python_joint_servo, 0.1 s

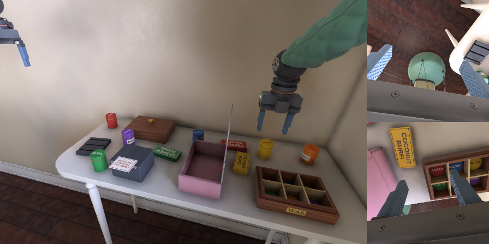R joints 43 93 -76 94 90 -57 15, 506 -824 196, 0 0 -100, -25 -97 0, 68. L joints 58 39 -61 106 68 -103 58, 751 156 351, 0 0 -100, 0 -100 0, 110. Torso joints 890. Base. Camera -23 -516 505, 88 -2 -47, -1 -100 1
right.servo_j([0.750, 1.630, -1.326, 1.633, 1.578, -0.988, 0.257])
right.gripper.move(0.068)
left.servo_j([1.016, 0.680, -1.066, 1.848, 1.188, -1.799, 1.014])
left.gripper.move(0.110)
torso.move(0.890)
base.move(0.000, 0.000, 0.000)

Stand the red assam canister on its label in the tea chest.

right.servo_j([0.791, 1.576, -1.260, 1.607, 1.554, -1.096, 0.266])
left.servo_j([1.016, 0.681, -1.065, 1.850, 1.188, -1.799, 1.014])
